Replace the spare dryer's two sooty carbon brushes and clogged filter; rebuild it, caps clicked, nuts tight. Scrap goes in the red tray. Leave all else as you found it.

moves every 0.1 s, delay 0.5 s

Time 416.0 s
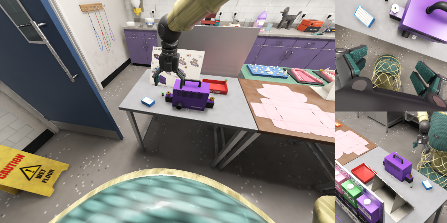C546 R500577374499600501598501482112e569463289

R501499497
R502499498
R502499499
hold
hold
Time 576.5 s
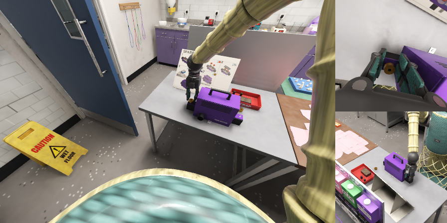C546 R539618398508600496590491458035e563481316

R502501499502504503482
R503501499503509505500
R503501498502518504500
R500500500501527501500
R500500500500531500500
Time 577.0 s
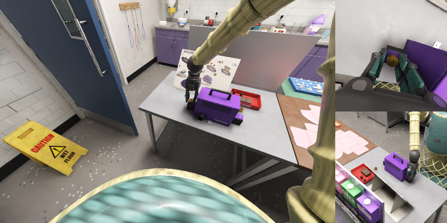C546 R537618394505600497590494458034e564478312

R500500500500531500500e477497498
R500500500500531499500
R500500500500531499500
R500500500500531499500e475499498
R500500500500531499500
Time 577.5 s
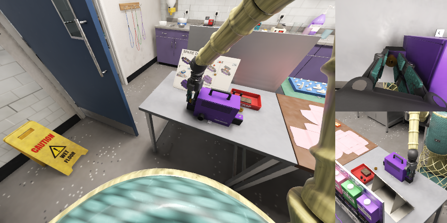C546 R538618393500600500573500432025e563476311

R500500500500531499500
R500500500499531499500
R500500500499531499500e475502499
R500500500500531499500e487501499
R500500500500531499500e497500500
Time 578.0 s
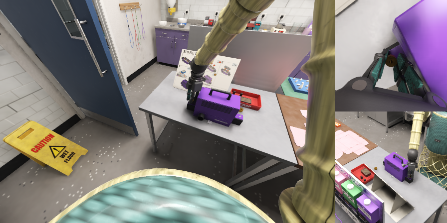C546 R538618393499600501524501403025e550475309

R500500500500531500500e498500500
R500500500500531500500e499500500
R500500500500532500500e494501500
R500500500500533500500e494501500
R500500500500495500500e502500500
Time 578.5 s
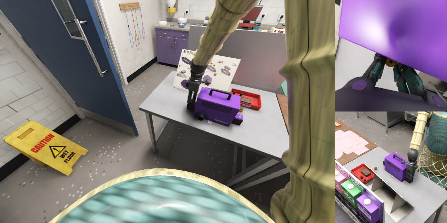C546 R538618393500600500466500406025e539475308

hold
hold
hold
hold
R500500500500500500510
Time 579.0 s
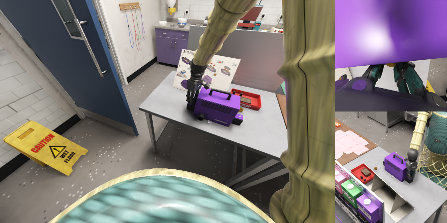C546 R538618393500600500426500433026e538475309

R500500500500500500508
hold
hold
R500498500
R500488500
R500476500
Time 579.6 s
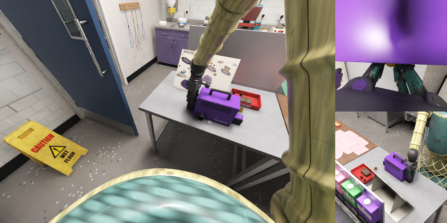C546 R538618393500600500437500422030e539475308

R499462499
R499453500e501481476
R500447500500498500500e504481474
R503447500500495500500e508482474
R513449499500488500500e519483477
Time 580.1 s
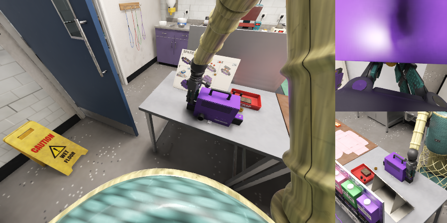C546 R538616393500600500437500422033e538474307

R524454498499481500500e532485480
R537465497499478500500e543489484
R546477496500478500500e548493488
R551486495500478500500e551496490
R553492495500478500500
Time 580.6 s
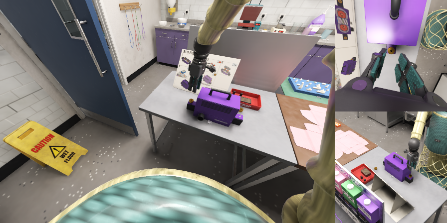C546 R539591393500600501440501420033e540465294

R554499495499478500500
R554503495499478500500
R553507495500478500500e551508495
R552511495500478500500e551511495
R552515495500478500500e549514496
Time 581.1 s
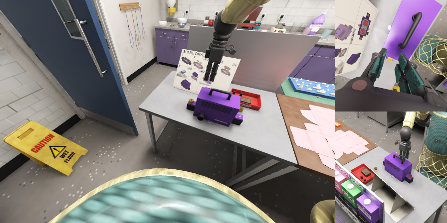C546 R559574391500600501474501403033e562459286

R551518496500478500500e546516496
R549521495500478499500e545518497
R547526495500478499500
R543531496500478500500
R538536497501478500500
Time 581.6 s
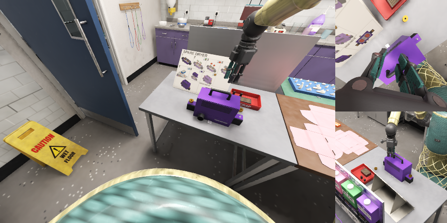C546 R588576389499600500516500401033e590463283

R530542497501478500500e534526506
R521547497500480499500e529527510
R510548499500487499500
R502546500500494500500
R499535499
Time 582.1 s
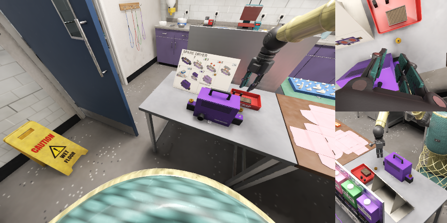C546 R614589387499600500555500416033e615473282

R499524499
R499511500
hold
hold
hold
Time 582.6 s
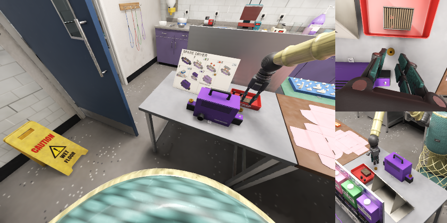C546 R624614386499600500576500435033e627486288

R500508499501500499511e502504502
R500517499
R500521500500500500500
R500519501
R499516500
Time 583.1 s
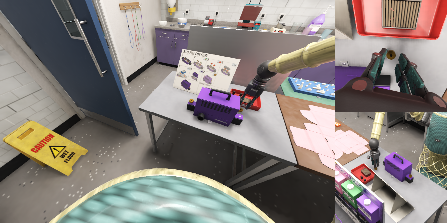C546 R624621386500600500576500435033e627489291

R499512499
hold
R500502500
hold
hold
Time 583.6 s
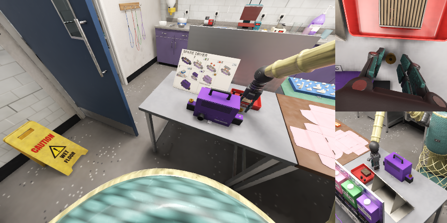C546 R624629386500600500576500436044e628492295

R499499500500500500472
hold
hold
hold
R500498500
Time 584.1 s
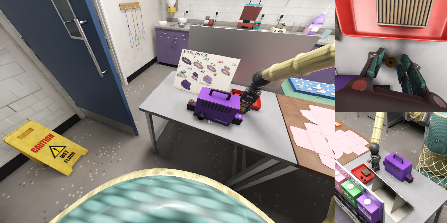C546 R624632386500600500576500436044e628494296

R500488500
R500475500
R499461499500498500500e501485481
R498453499500493500500e504484475
R496452496500475500500e513490470
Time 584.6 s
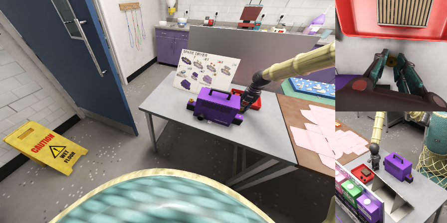C546 R624632386500600500576500436025e628493296

R494454491500456500500e523497466
R490458485500447500500e528502463
R485462479500446500500e527504464
R480467474499446500500e526506464
R477473470499445501500e525509466
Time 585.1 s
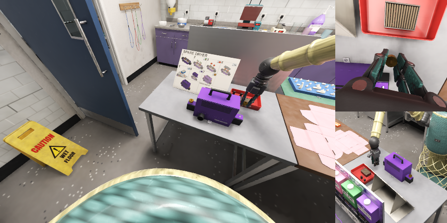C546 R624614385500600501582500443025e628488289

R476485466499445501500e525513470
R476499465499446500500e526518476
R481519474499449500500e525525489
R488537484499455501500
R494546493499473501500
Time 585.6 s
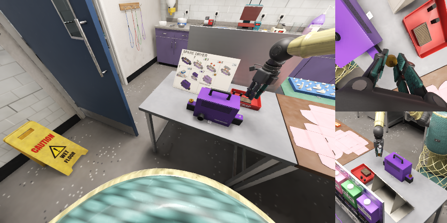C546 R617594375500600501593499536025e642488269

R497545498500490501500
R498534499e504512513
R499522499e503509508
R500510499e501504503
Re500501501
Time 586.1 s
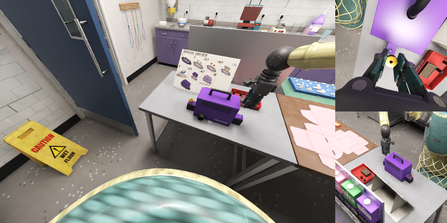C546 R608602361500600500529500596025e654498259

R499499500
hold
hold
R500501500
R500503500
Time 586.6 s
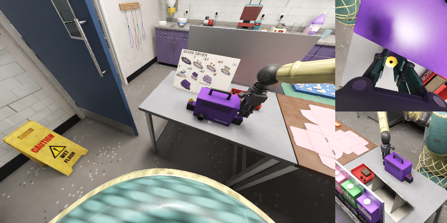C546 R607615361499600500525500597025e656503265

R499504500
R499504500
R500503500
R499499500
R499497500
hold
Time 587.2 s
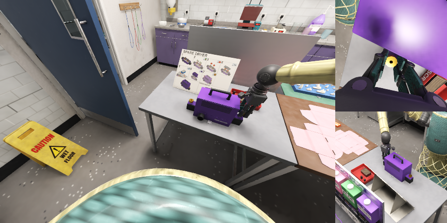C546 R607616361499600500526500597025e656504265

hold
hold
hold
hold
R500501500
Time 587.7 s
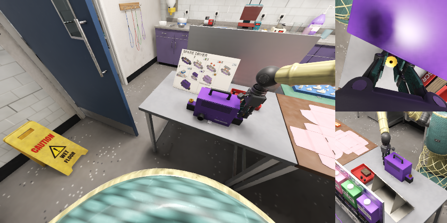C546 R607617361500600500526500597025e656504266

R500502500
R499502500
R499501500
R499502500
hold
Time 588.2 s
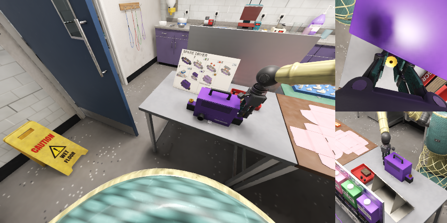C546 R607616361499600500526500597025e656504266

R499501500
hold
hold
R500502500
hold
R499501499
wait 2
R498502500
hold
R498501501
R498501502
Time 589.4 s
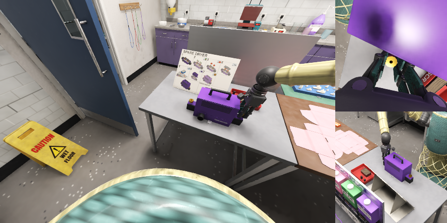C546 R607617361500600500526500597025e656504266

R499502502
hold
R500501501
hold
R501501500
R501501499
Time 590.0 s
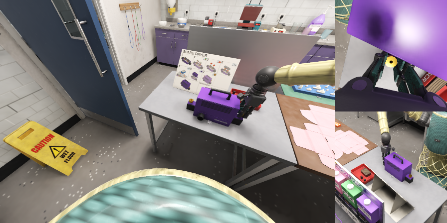C546 R607617361500600500526500597025e656503267

hold
R500502499
hold
hold
R501501499
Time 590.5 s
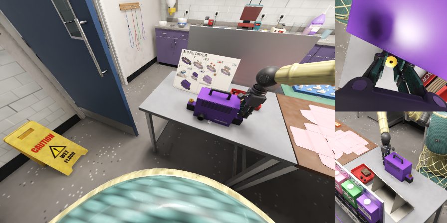C546 R608617361499600500526500597025e656504266

R501501498
R501502497
R502502497
R500500500500500500500
hold
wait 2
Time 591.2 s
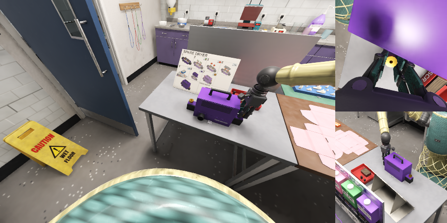C546 R608617361499600501525500597025e656504265

hold
R500500499500504500500
R500500499500511500500
R500500499499529499500
R500500499499546499500e482479506
R500500499499554499500
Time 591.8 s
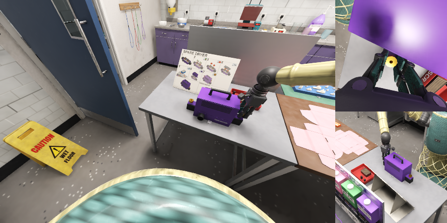C546 R608617361499600501525499597025e657504265

R500500499500556499500e475474507
R500500499500557499500
R501500499499557499500
R501500499499557499500e463470513
R501500499499553499500
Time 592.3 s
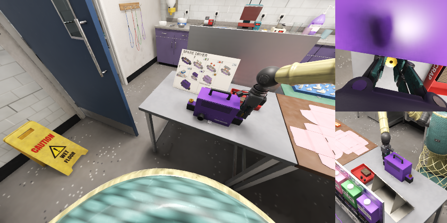C546 R608617361499600501561500579025e652498266

R501498499499533499500
R501495499499512499500
hold
hold
R500499499500500500500
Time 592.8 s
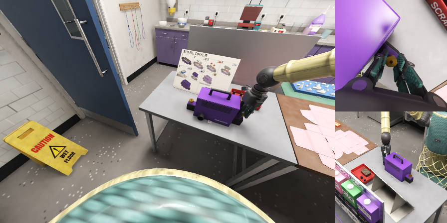C546 R608617361500600501599500486025e637484271

hold
hold
hold
R500499500
hold
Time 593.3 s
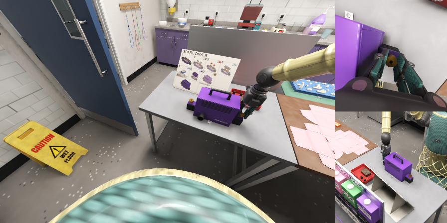C546 R607617361500600501591500458025e630479273

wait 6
R500500500500500500510
R500500500500500500508
hold
hold
R498499499
R491499492502500503500
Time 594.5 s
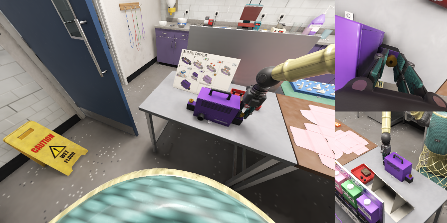C546 R607617361500600501591500458025e630480274

R485499484503500507500
R493499483503499506500
R506499491
R516499514500500501500e515513500
R521500535e512518516
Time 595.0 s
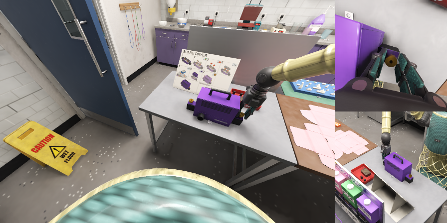C546 R607617361500600501591501458033e630479273

R512502533
R495501516
R483499488
R477498465e492484483
R486498467
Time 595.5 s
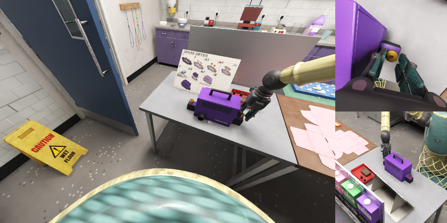C546 R609617360493600504591508459034e637482267

R503497483
R516499513
R522501535e510518517
R512501533
R495501516
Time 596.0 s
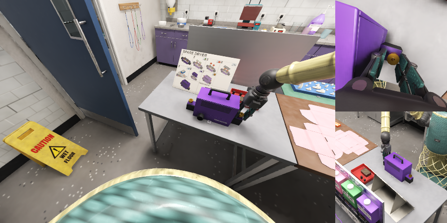C546 R605618357494600504591508458034e635482270

R482499487
R477499465
R486499467e499489479
R503499484
R516500513
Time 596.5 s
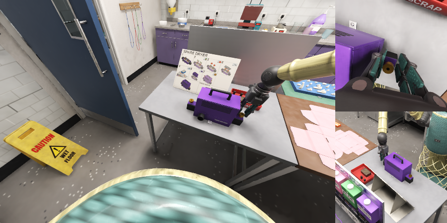C546 R610617366492600504590509458033e637485271

R522501534
R512501533e504513520
R496501516
R483500487
R477499465
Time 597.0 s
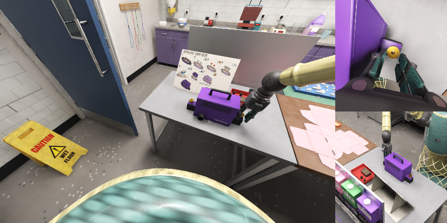C546 R607617356493600505591508459034e636481266

R486498467
R502497483e508499483
R516500512e514512500
R522502534e510518517
R512502534
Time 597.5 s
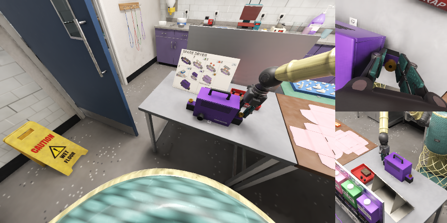C546 R607618362493600504591508458034e635484272

R495501516
R483500487
R477499465e492484483
R486498467
R503498483
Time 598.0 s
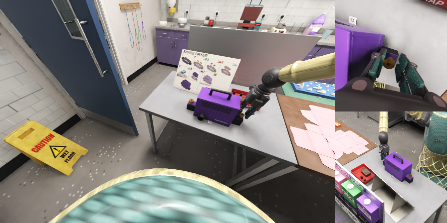C546 R610617364492600504590509458034e638484269

R516500513
R521502535e510517518
R512502533
R495501516
R482500487
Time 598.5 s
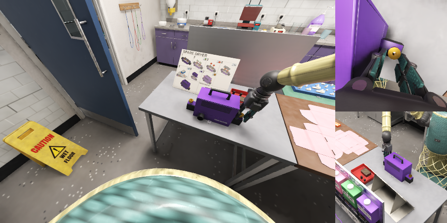C546 R605617356494600505591508458033e635481268

R477499465
R486499467e499489479
R503498483
R509499504499500499500
R509501518498500497500
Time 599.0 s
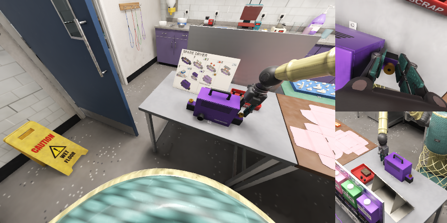C546 R608618366493600504591508458035e636485273

R506501516
R503500506
hold
R499499500
R499500500499500499482
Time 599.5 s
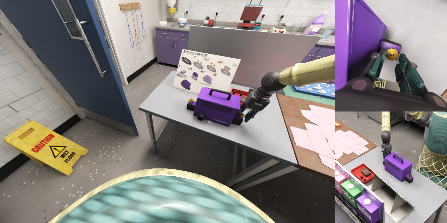C546 R607618358494600504591507459034e635481267

R498500501499503497500
R497501501498508496500
R499501500498517496500e477488513
R499501500498526498500
R500501500499531499500
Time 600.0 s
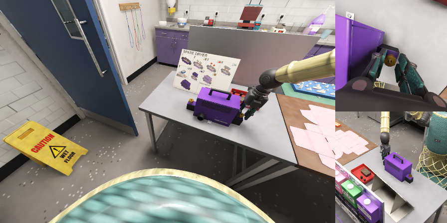C546 R608618361496600503591505458033e634481271

R500501499499530499500
R500501499499523499500e480491508
R500501499499515499500
R500501499499512499500
R500501499499510499500
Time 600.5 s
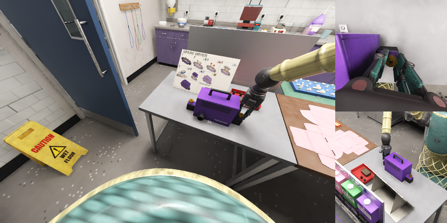C546 R607618361500600501574500433025e624477276

R500501500499510499500
R500501500499511499500
R500501500499518499500e486496506
R500501499499526499500
R500501499499530499500
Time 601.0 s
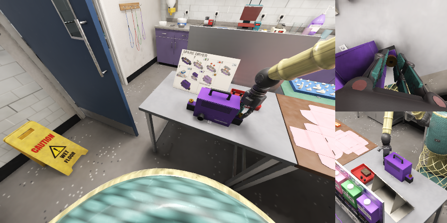C546 R607618361501600501546500411025e615472280

R500500499499531499500
R500500499499531499500
R500500499499530499500e476495511
R500500499499523499500
R500500499499515500500
